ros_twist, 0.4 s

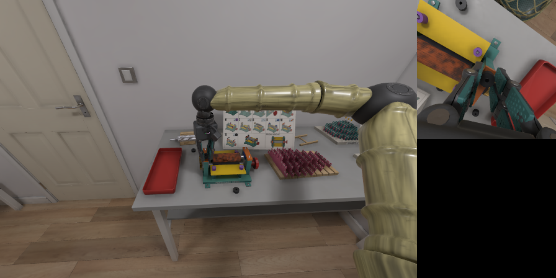R 594 -9 137, 0 0 -100, -25 97 0, 23. Base. Camera 140 -4 511, 83 -3 -55, -4 -100 0

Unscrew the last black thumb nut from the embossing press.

twist: {linear: {x: -0.001, y: -0.001, z: 0.003}, angular: {x: -0.01, y: 0.00, z: 1.80}}
gripper: {position: 0.000}
cmd_vel: {linear: {x: 0.000, y: 0.000}, angular: {z: 0.000}}
